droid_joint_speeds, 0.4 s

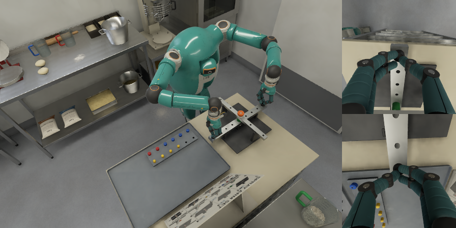R joints 84 80 -72 102 93 -82 49, 474 -335 96, 6 -2 -100, 99 -13 6, 0, tips 0 -7 143, 12 7 145, -12 6 145. L joints 92 35 -66 77 -94 95 51, 531 61 95, 1 0 -100, 99 -14 1, 1, tips 0 8 145, 12 -10 146, -12 -10 146. Torso joints 476. Base. Camera 892 -880 1099, -53 36 -76, 65 75 -10

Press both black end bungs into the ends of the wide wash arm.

[-0.03, -0.02, -0.01, -0.02, -0.03, 0.03, 0.00, 0.98, 0.000, -0.011, 0.006, 0.000, 0.010, 0.006, 0.000, 0.010, 0.006, -0.02, -0.02, -0.02, -0.03, -0.02, -0.03, -0.02, 0.97, 0.000, 0.009, 0.004, 0.000, -0.001, 0.003, 0.000, -0.001, 0.003, -0.001, 0.000, 0.000, 0.000]
